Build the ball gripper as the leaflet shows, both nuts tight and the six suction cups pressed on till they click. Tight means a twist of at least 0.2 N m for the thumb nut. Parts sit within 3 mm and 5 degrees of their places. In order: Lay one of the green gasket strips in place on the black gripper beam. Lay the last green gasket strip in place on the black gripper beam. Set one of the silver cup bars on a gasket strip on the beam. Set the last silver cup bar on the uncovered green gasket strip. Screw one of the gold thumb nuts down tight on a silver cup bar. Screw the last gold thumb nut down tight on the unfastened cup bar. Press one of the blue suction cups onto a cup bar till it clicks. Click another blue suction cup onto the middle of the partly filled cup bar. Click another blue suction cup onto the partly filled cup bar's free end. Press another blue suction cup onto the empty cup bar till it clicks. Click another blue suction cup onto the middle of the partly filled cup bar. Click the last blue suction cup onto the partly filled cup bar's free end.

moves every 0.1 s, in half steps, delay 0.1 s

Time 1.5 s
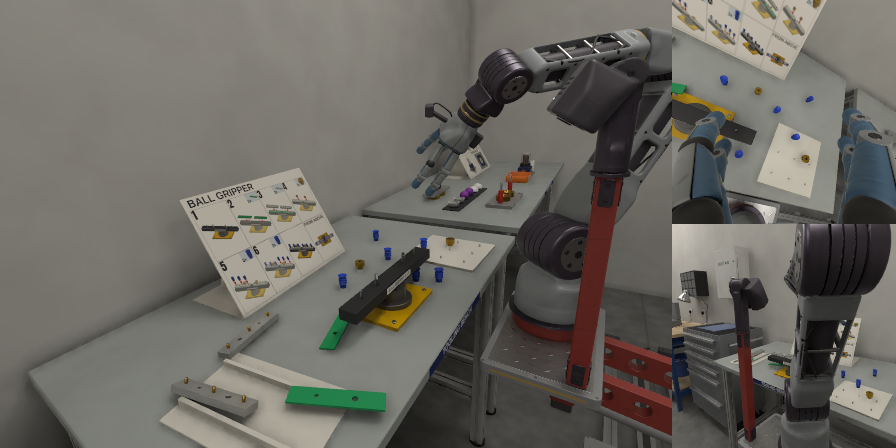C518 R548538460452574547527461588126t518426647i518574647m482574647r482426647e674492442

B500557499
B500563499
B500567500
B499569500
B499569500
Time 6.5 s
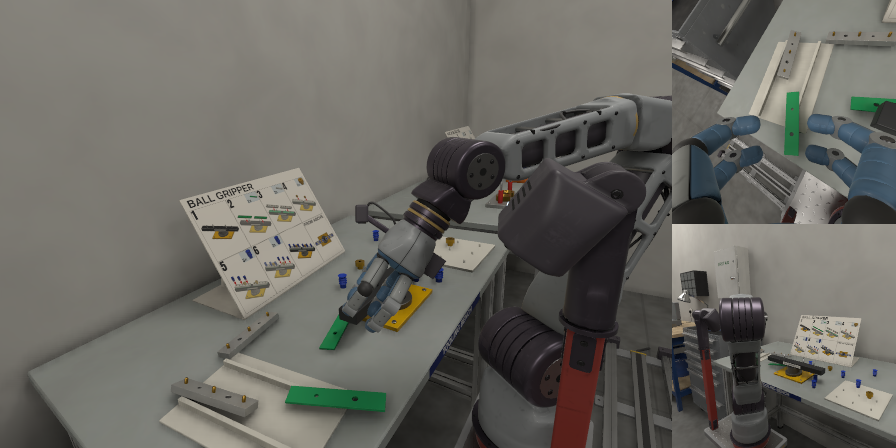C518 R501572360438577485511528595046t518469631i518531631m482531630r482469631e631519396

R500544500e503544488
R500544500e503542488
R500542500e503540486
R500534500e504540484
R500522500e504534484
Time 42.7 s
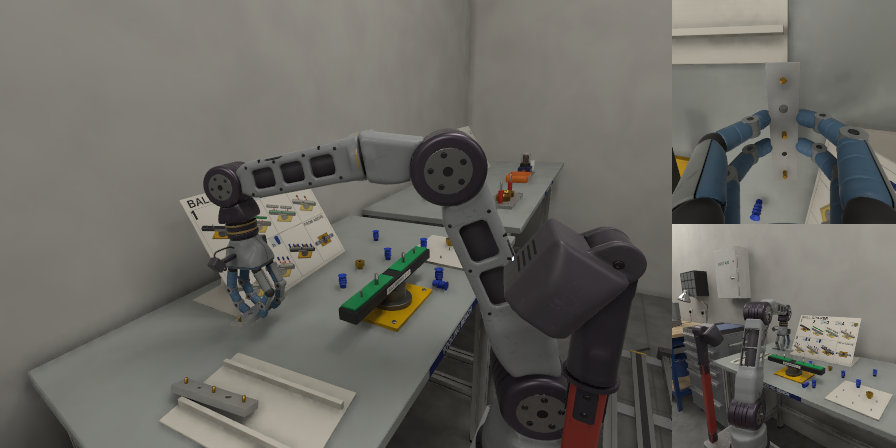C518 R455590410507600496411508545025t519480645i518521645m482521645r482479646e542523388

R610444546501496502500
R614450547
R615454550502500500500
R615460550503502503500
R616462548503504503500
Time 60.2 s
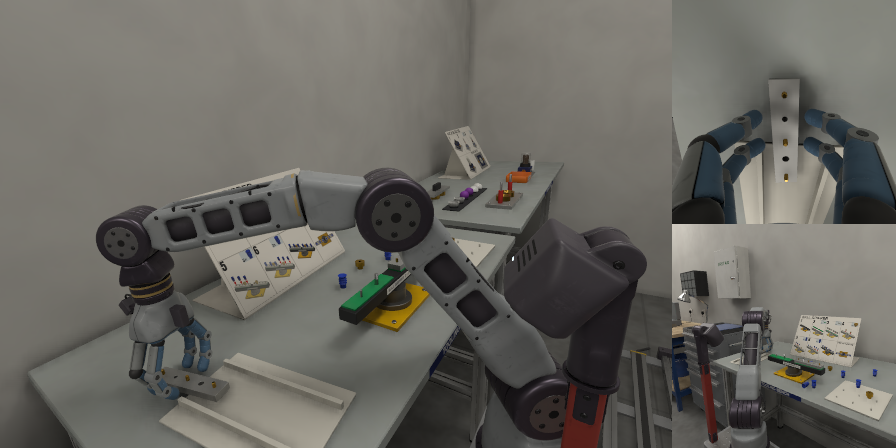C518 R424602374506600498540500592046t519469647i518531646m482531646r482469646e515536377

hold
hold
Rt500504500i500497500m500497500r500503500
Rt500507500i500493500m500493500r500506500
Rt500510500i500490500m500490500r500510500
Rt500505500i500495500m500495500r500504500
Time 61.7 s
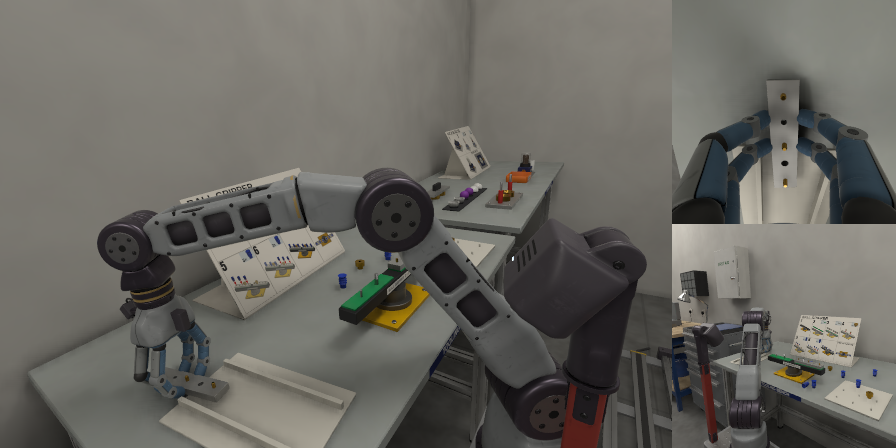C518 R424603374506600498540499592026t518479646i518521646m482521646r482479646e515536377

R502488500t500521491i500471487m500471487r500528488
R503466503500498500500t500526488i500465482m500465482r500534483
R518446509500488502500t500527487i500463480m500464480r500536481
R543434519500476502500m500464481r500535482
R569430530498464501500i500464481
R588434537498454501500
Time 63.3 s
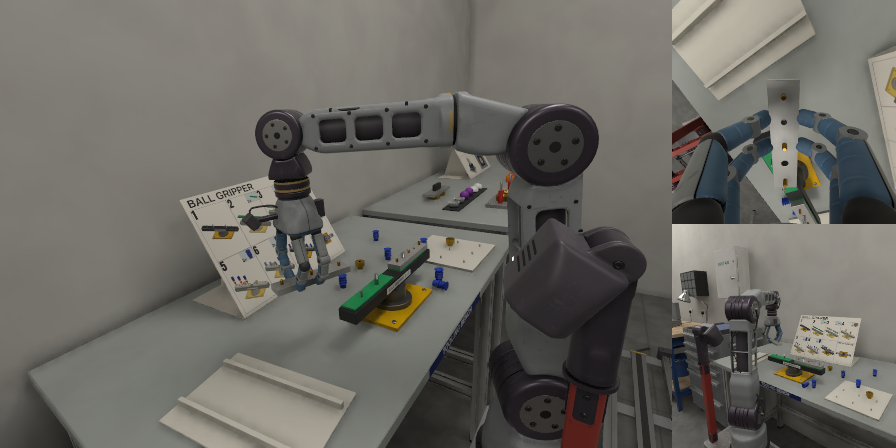C518 R481570397501600499445502583025t519480646i518521646m482521646r482479645e573517379

R603498541502460500500
R588512535502468500500
R564526524502478500500
R533536515500488498500
R513532505
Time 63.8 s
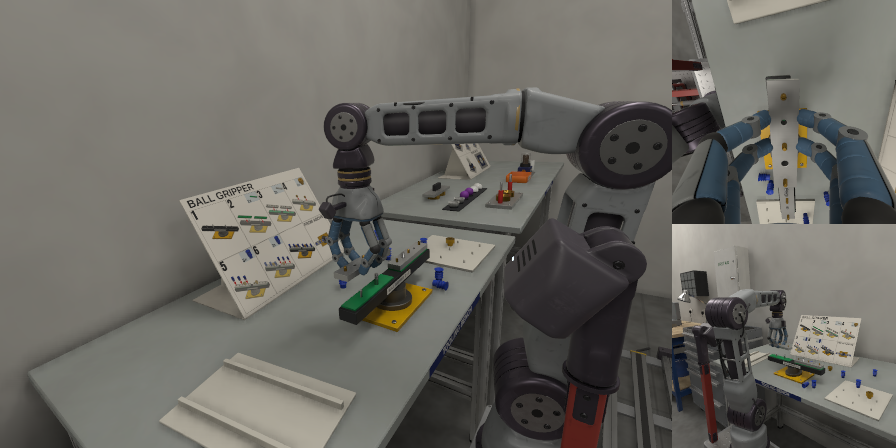C518 R505571407499600499421500561025t519480646i518521646m482521646r482479645e593519372

R503518503
hold
hold
hold
R499500498502500500500
R497504495
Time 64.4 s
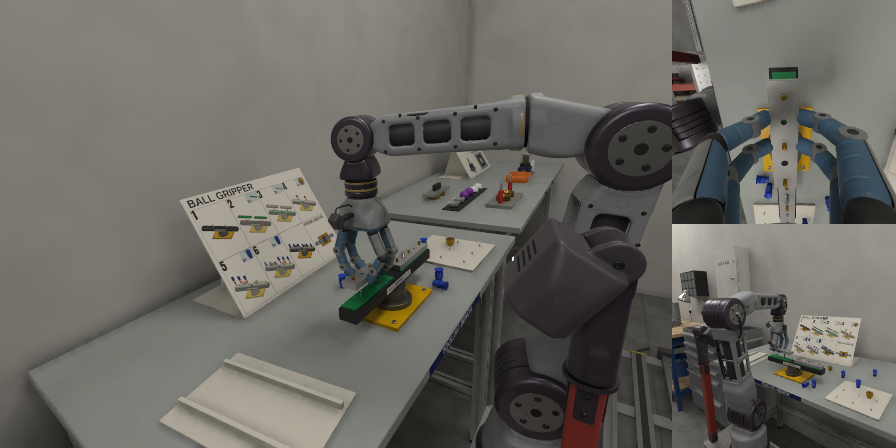C518 R507576408500600499420501560025t519480646i518521646m482521646r482479645e594519371

R495508495504498501500
R495510495
R495510497
R498510500
R500510500i499463480
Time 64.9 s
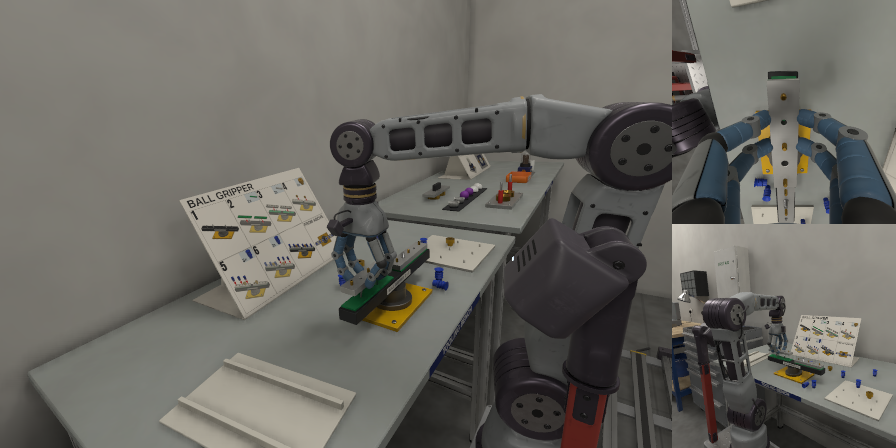C518 R506578406500600501419499559025t519480646i518521646m482521646r482479645e594519372

R500510500
R500512500
R500512500
R500510500
R500510500
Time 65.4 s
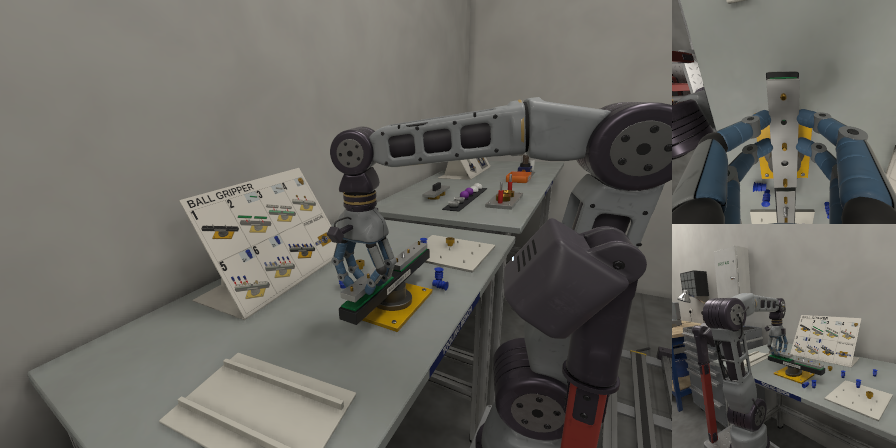C518 R506581406500600501420499559025t519480646i518521646m482521646r482479645e595519371

R500512500
R500512500
R500512500
R500510500
R500508500
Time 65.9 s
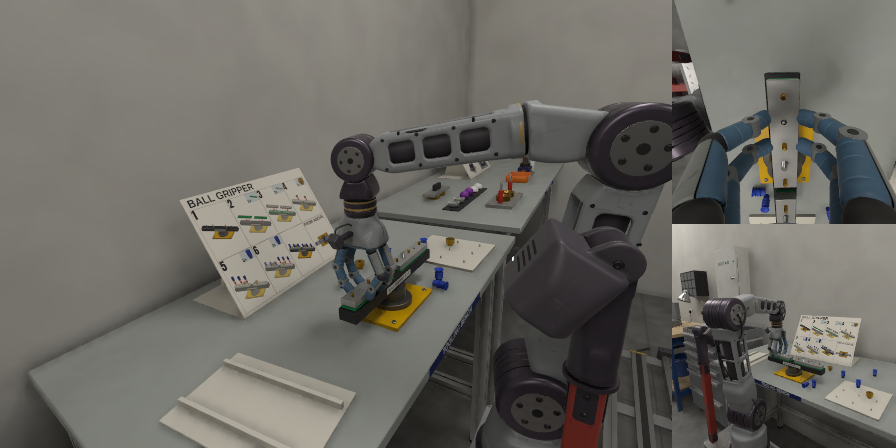C518 R506584406500600501419499559025t519480646i518521646m482521646r482479645e594519372

R500506500i499463480m499463481r499535482
R500500500i499463480r499536482
Rm499463480r499536481
R500500500m499463480r499536481
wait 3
Rt500523490i499467484m499468484r499531485
R500500500502498500500t500510496i500485495m500485495r500514495
R500500500502496500500t500499500i500500501m500500501r500500501
R500500500500496500500i500501500m500501500r500499500
hold
R500498500500496500500t500500499i500500499m500500499r500500499
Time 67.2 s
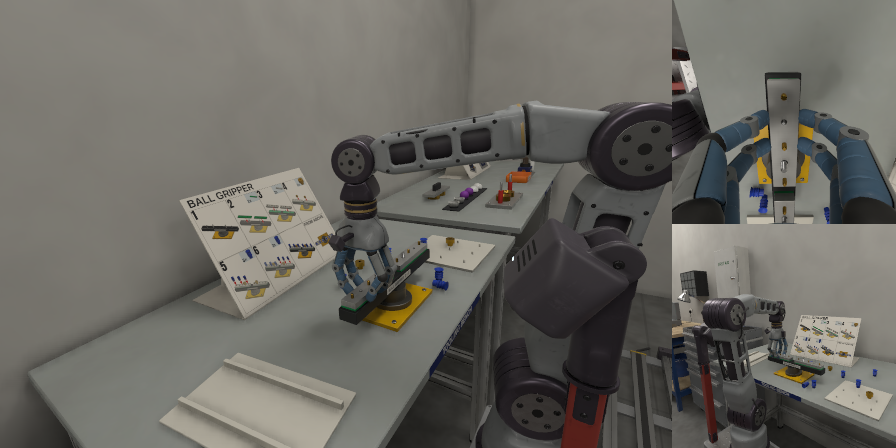C518 R506584406500600502418499558029t519478646i518523647m482523647r482477646e595519371

R500480500t500498500i500501500m500502500r500499500
R501460502502496500500t500494500i500505500m500506500r500495500
R504452516509484504500t500492501i500508500m500508500r500492500
R508458533516466508500i500507500
R511470552528444511500i500504500
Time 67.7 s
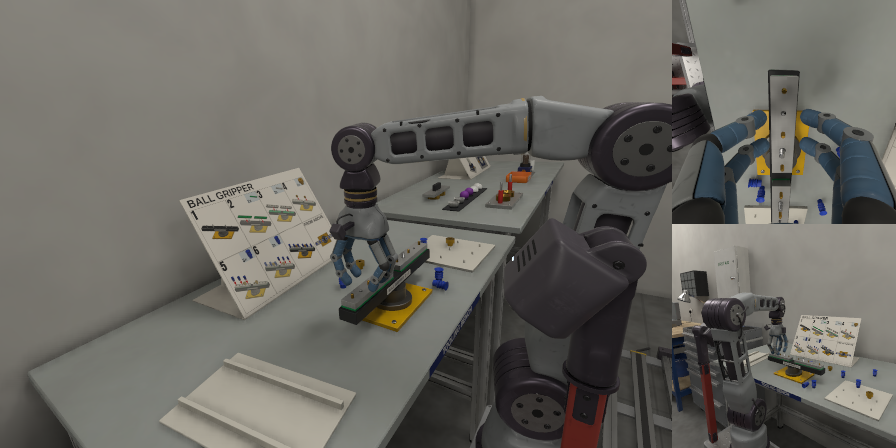C518 R506578408498600504415496553040t519472646i518528646m482528646r482473646e596519371

R515480570538430512500i500501500
R519486579547426510500t500499500r500500501
R520492585552428505500
R521498590555432502500
R521504596558436500500
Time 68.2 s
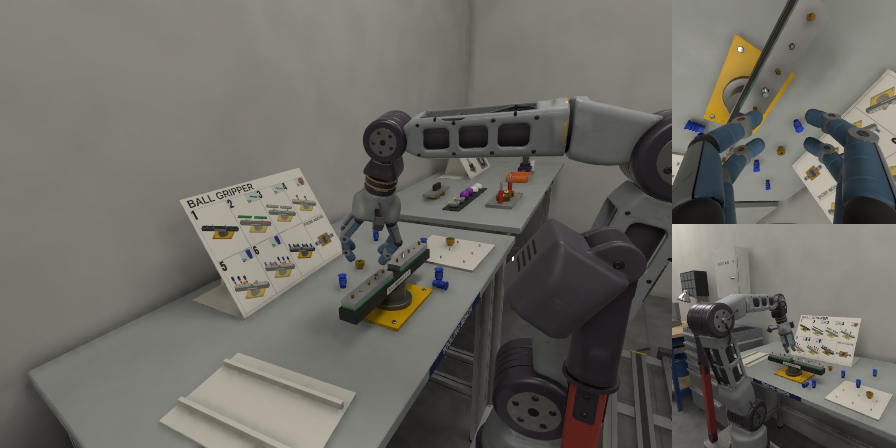C518 R509573426480593530402481494047t519469647i518531646m482531646r482468647e606523363

R523508603556448500500m500500501
R522512607551460501500
R521516602540480506500
R521520596528496513500
R517520579512510518500
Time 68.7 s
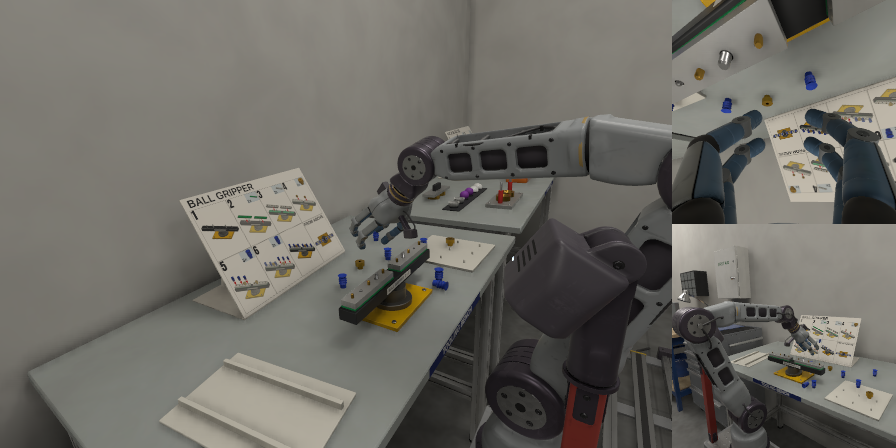C518 R514574452461574555414493449047t519469647i518531646m482532647r482469647e604525349

R514516559502514517500
R506508533497512512500
R503504513
hold
hold
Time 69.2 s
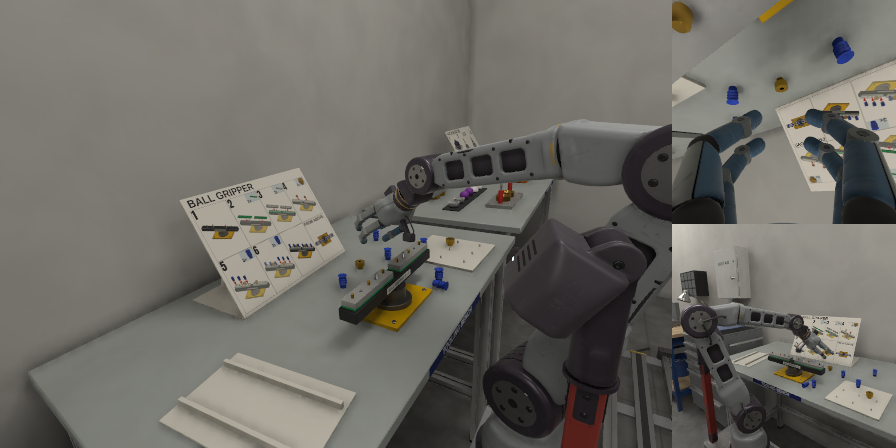C518 R517577465458567561412485455047t519469647i518531646m482531647r482469647e596523349

R493512513493500494500t500502500i500499500m500498500r500502500
R483524525485500488500t500501500m500499500r500501500
R474534537472500480500t500507499i500490499m500489498r500510498
R471534542463500474500t500501500i500499500m500498500r500502500
R470534546456500470500i500499500m500499500r500501500
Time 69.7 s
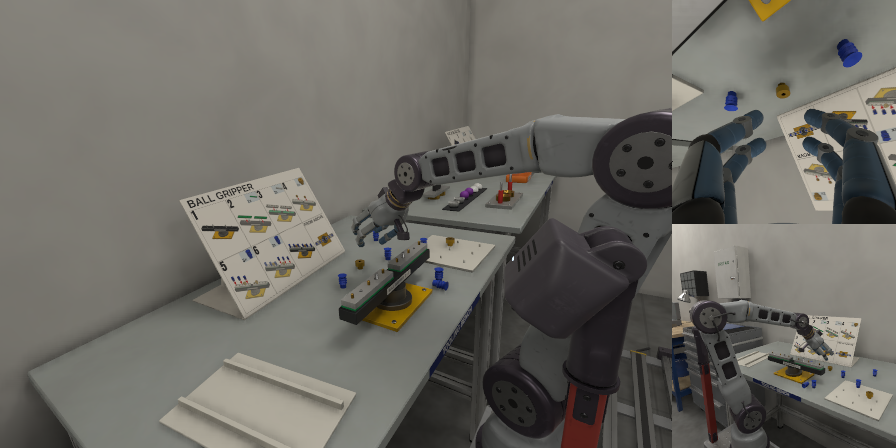C518 R514581469463576554411487457042t519471646i518529646m482528647r482472646e590520358

R470534544453500467500t500499501i500501501
R471534540453500467500t500501500
R474536539455500468500
R480534530459500473500
R484534523467500477500
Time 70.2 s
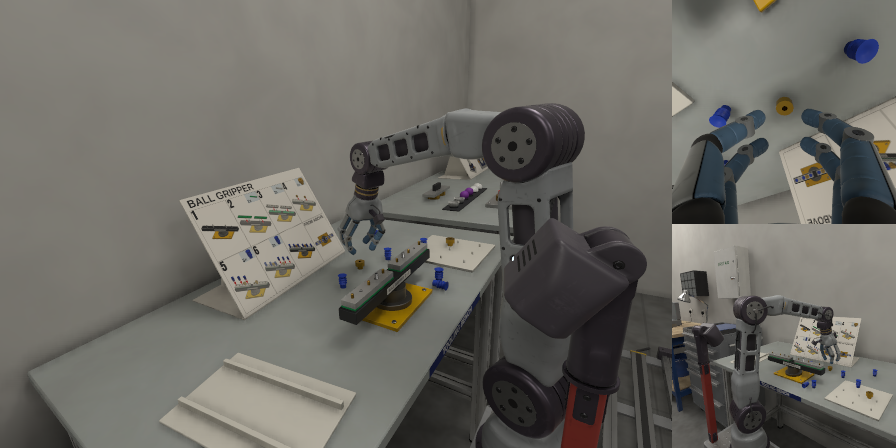C518 R507590479488598518408496460039t519472647i518528647m482527647r482473646e568518390

R491532512479500486500
R494534507488500491500
R500532502
R500530502
R500518500
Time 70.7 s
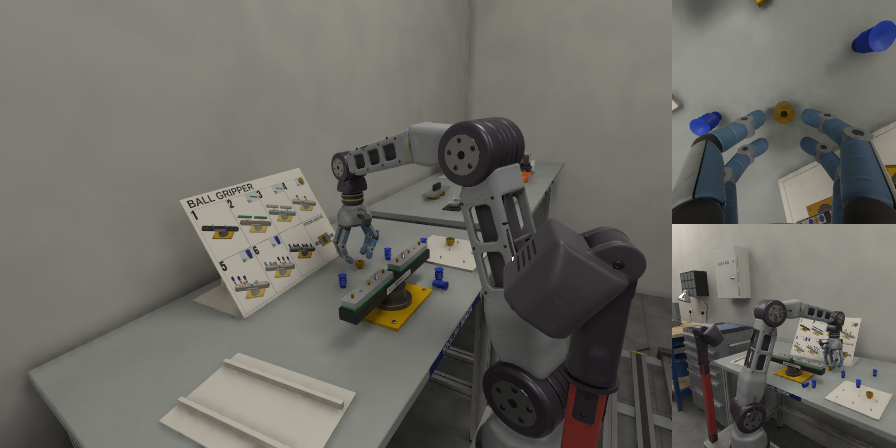C518 R505599481501600500408501460039t519473646i518527647m482527647r482473646e558522404

R500508500
hold
hold
Rt500501500i500498500m500498500r500501500
R499500498t500505500i500494500m500495500r500505500
Rt500508500m500491500r500508500
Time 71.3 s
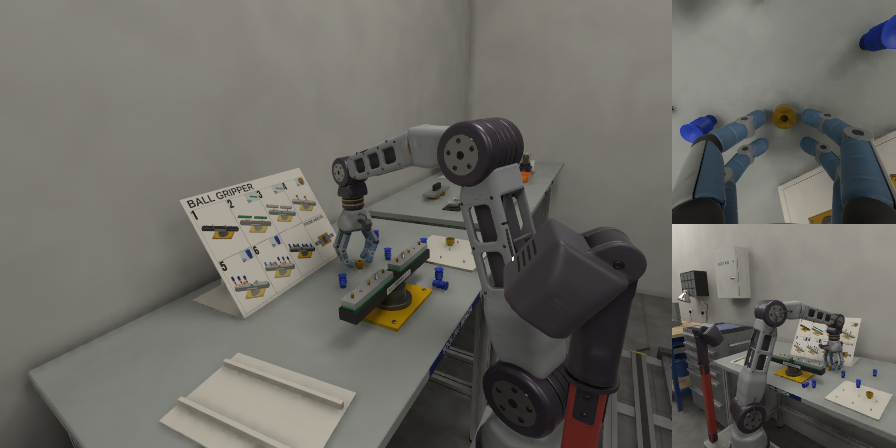C518 R506602481500600500408501460038t519473646i518527647m482527647r482473646e558522404

Rt500505500i500494500m500495500r500505500
Rt500505500i500494500m500495500r500505500
Rt500501500i500498500m500498500r500501500
Rt500507497i500489496m500489496r500511496
Rt500515494i500479490m500479491r500521491
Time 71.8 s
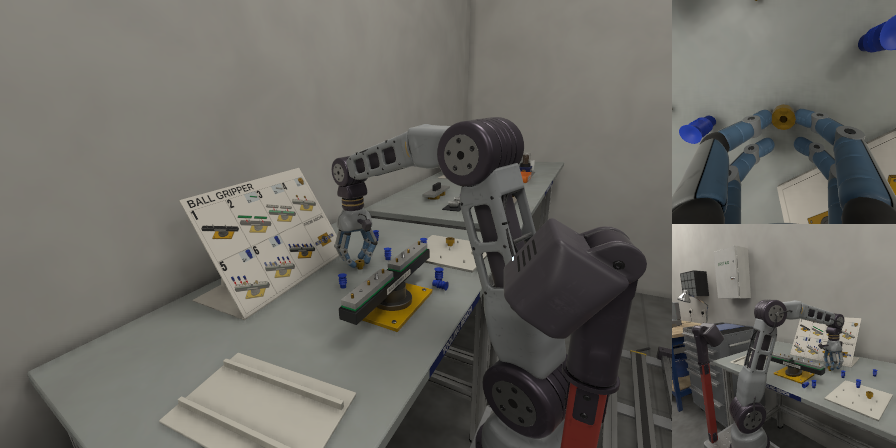C518 R505602481500600500408501460024t519480647i518520647m482519647r482480646e558522404

Rt500522490i500469484m500471485r500529485
Rt500526487i500464479m500473483r500527484
R500500500500498500500t500527486i500464479
Rt500528486i500462478m500476485r500524486
hold
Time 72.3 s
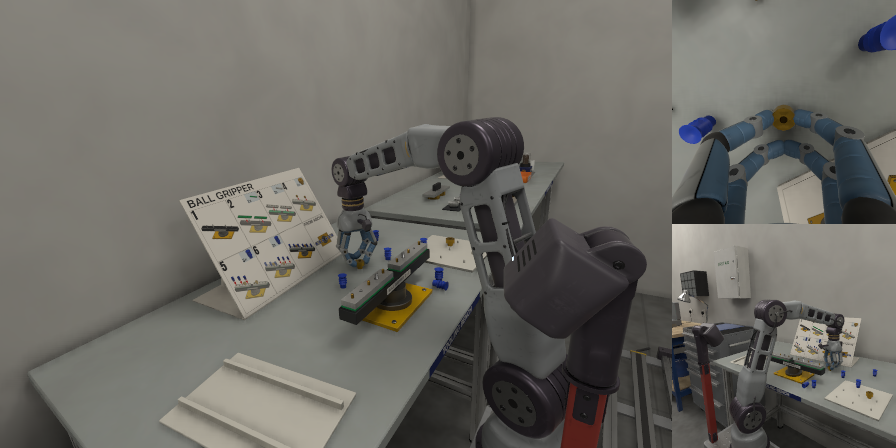C518 R505602481500600500408500460018t519483645i518517645m482505641r482495641e558522404

R500500500
hold
R500496500
R501476496500498500500
R501454488500490500500
R501438463500472500500
R504432437500452500500
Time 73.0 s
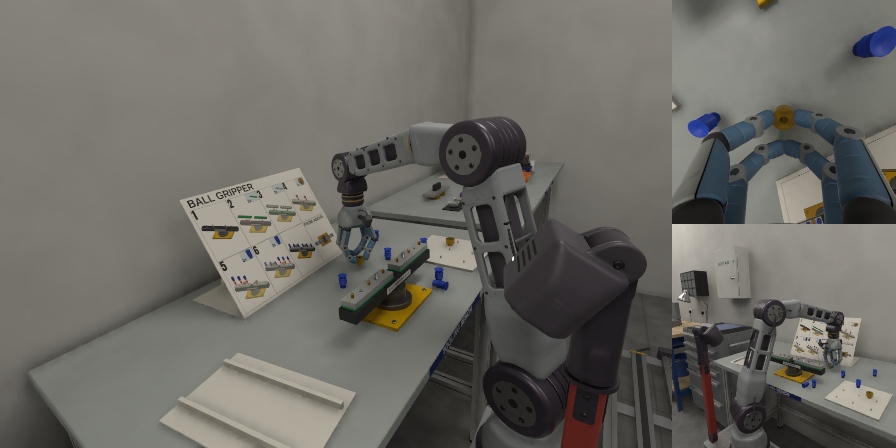C518 R506597480500600500410501457018t519483645i518517645m482505641r482495641e559522403

R506432413500434500500
R506436403498424500500
R507442399498420500500
R507448399498418500500
R505452398498416500500
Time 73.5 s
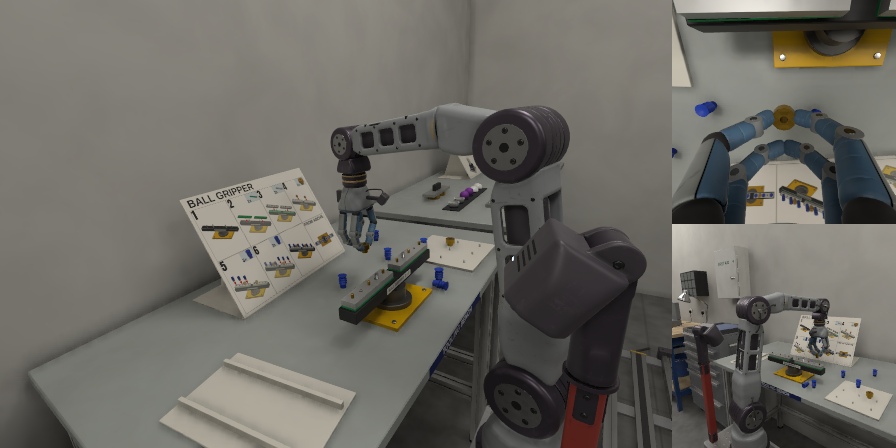C518 R507581459500600501447501415018t519483645i518517645m482505641r482495641e569518387

R505456398498414500500
R507460399498412500500
R507466399498412500500
R505474400498410500500
R506480403498412500500
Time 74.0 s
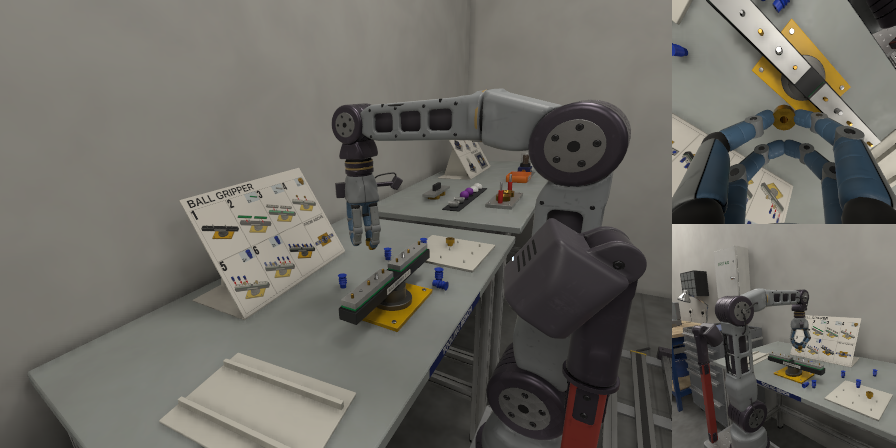C518 R508570433500600500521500402018t519483645i518517645m482505641r482495641e582518374

R505494415498420500500
R503506431498434501500
R501524455498456501500
R502530476498476500500
R500524492
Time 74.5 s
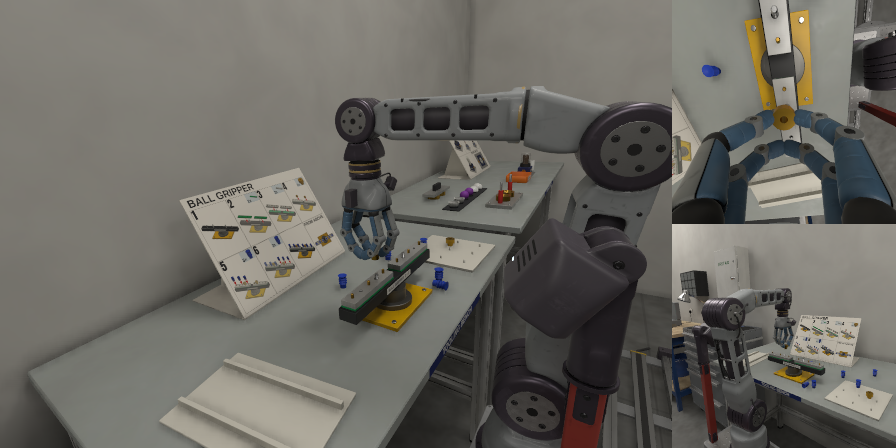C518 R510570413500600500575500434018t519483645i518518645m482505641r482495641e593519370

R500510498500498500500
hold
hold
hold
R500504500
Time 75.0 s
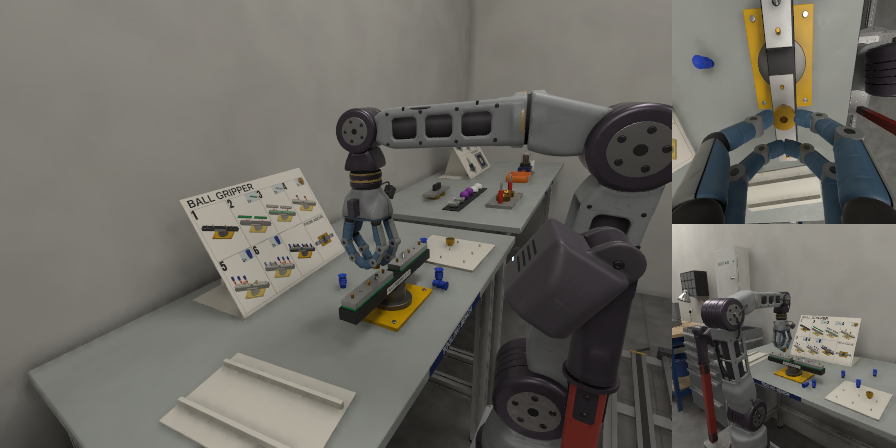C518 R510573412500600500577500437018t519483645i518517645m482505641r482495641e594519370

R500508500
R500512500
R500512500
R500512500
R500510500
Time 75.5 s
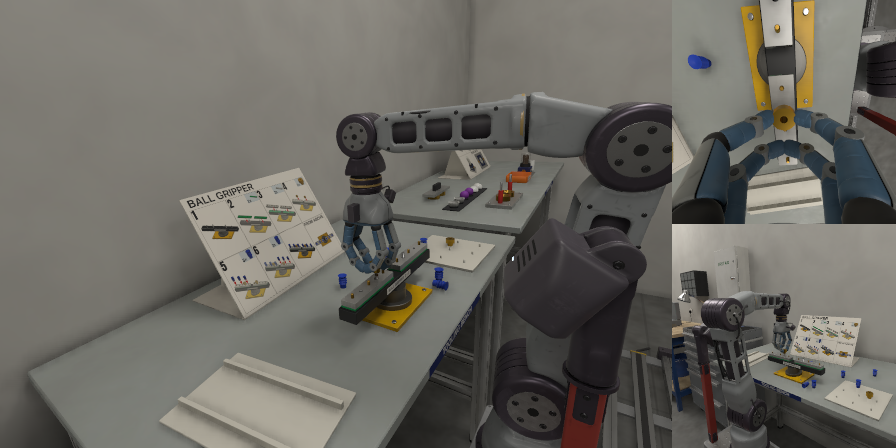C518 R510575412500600500577500437018t519483645i518517645m482505641r482495641e594519370

R500512498
R500512498
R500512500
hold
hold
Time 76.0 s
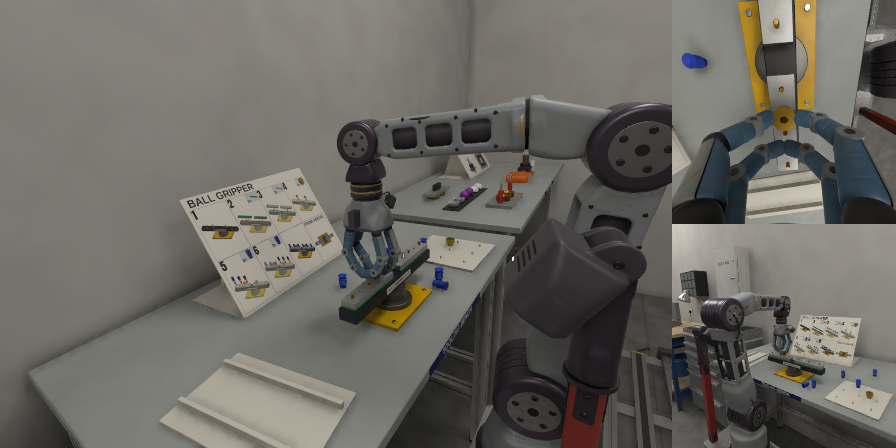C518 R510578412500600500577500437018t519483645i518518645m482505641r482495641e594519369

R500500500
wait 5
R497500503500528500500t499524489i501466483m500479489r500520489
R494500507500558500500t499521491i501469486m500482491r500517492
R493500511500590500500t500520492i501472487m500485492r500515493
R494502515500608500500t500518493i501474489m500487493r500513494
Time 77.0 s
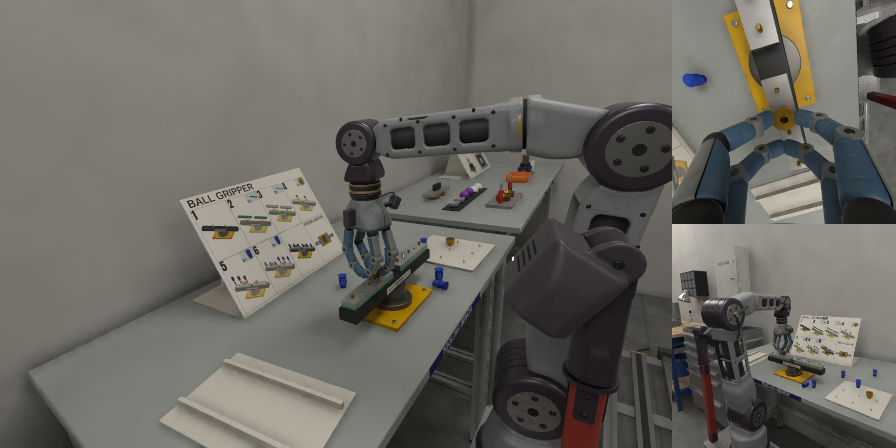C518 R509578413500600500558500419019t518483645i518518646m482505642r482494642e593519370

R496502517498620500500t500516493i501476490m500489494r500511494
R500502516498622500500t500515494i501479492m500492496r500508496
R504502517500622500500t500513495i501481493m500493497r500506497
R506502516500622500500t500512496i501482494m500494498r500505498
R511502513500624500500i501483494m500495498r500505498
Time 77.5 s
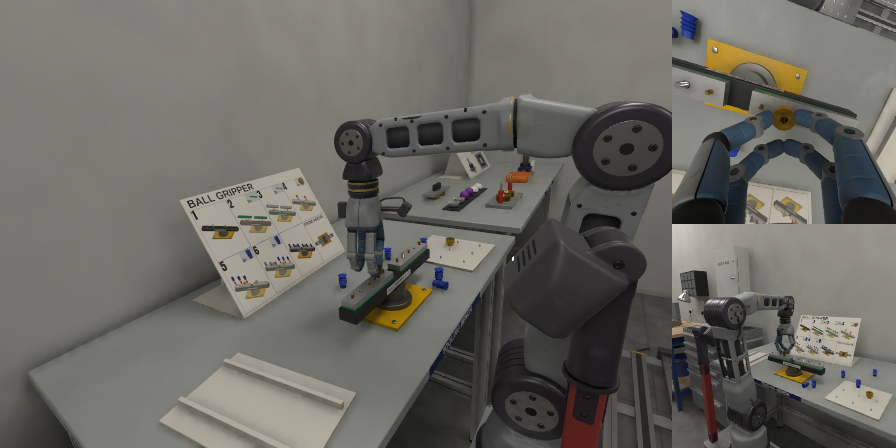C518 R509578417500600500458500409020t518483646i518518646m482505642r482494642e591519370

R514502512500624500500t500511496i501483494m500495498r500504498
R515502508500622500500i501485495m500496498r500503499
R517502504500622500500t501510496i501486495m500497499r500502499
R518502501500622500500m500498499
R517502498500622500500i500487495r500502499
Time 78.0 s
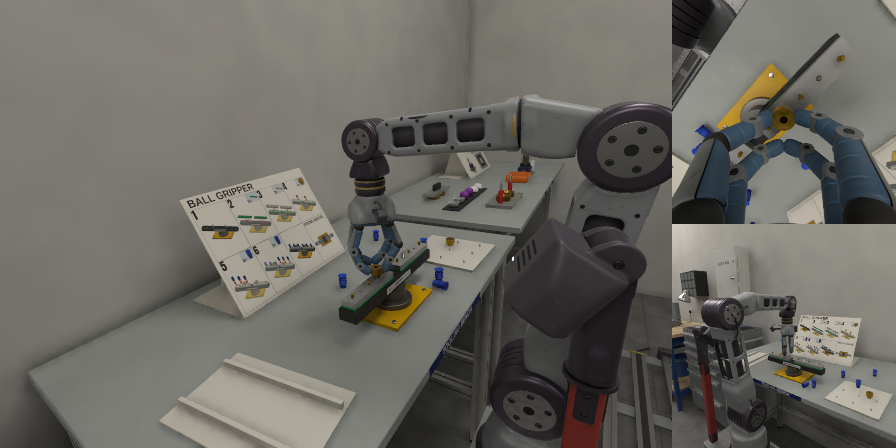C518 R512578420500600500400500495020t518482646i518518646m482506643r482493643e592519369

R516502494498622500500
R515502489500624500500
R512502486500624500500t500511496i500485495m500496498r500504498
R508502484500622500500
R504502483498622500500
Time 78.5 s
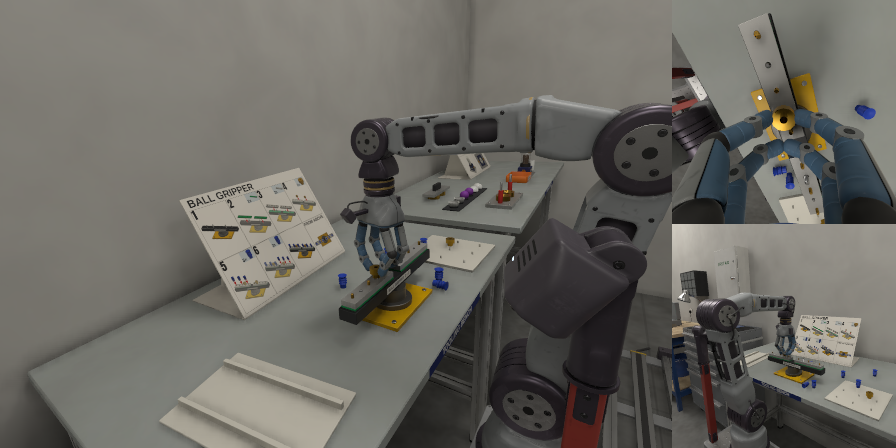C518 R516578417500600499449500586020t518482646i518518646m482506643r482493643e595520366

R502502482500622500500t500512496i500484494m500496498r500504498
R498502483500622500500
R494502484500622500500
R489502485498624500500t500511496
R487502486498624500500
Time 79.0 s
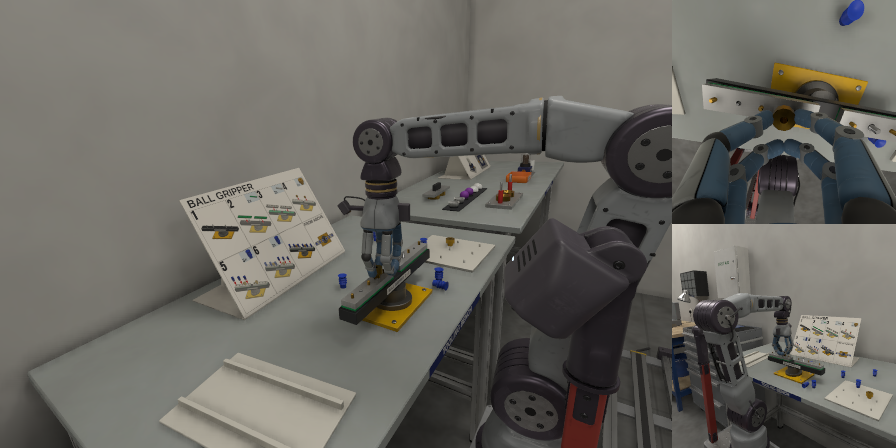C518 R516578413499600500551501586020t518482646i518518646m482506643r482493642e598520365

R484502490498622500500i500485495m500497498r500503499
R483502494500622498500
R482502498500622498500
R484502500500616500500
R489502501498576501500
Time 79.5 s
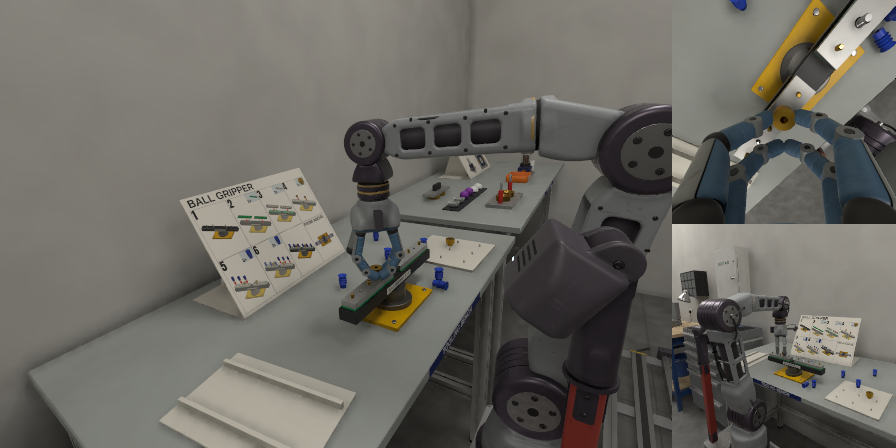C518 R512578411500600500600500496020t518482646i518518646m482506642r482493642e597520368

hold
hold
R500502500500500498500
hold
hold
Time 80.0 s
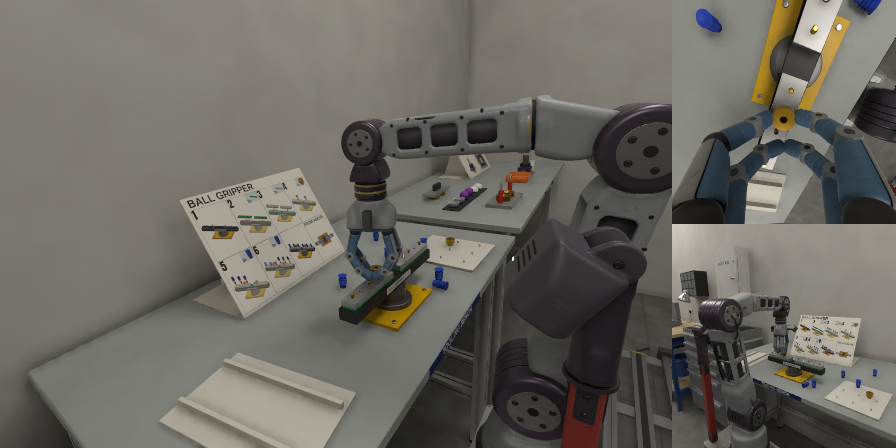C518 R511578411500600500596500472020t518482646i518518646m482506642r482493642e596520369

R500502500500498500500t500508497i500488496m500497499
R500502498500496500500t500503499i500496499m500499500r500501500
R500502498500494500500t500499500i500501500m500501500r500499500
R502502499500488502500
R506502500500460502500t500499500i500501500m500501500r500499500
R511500499500428500500t500499500i500501500m500501500r500499500
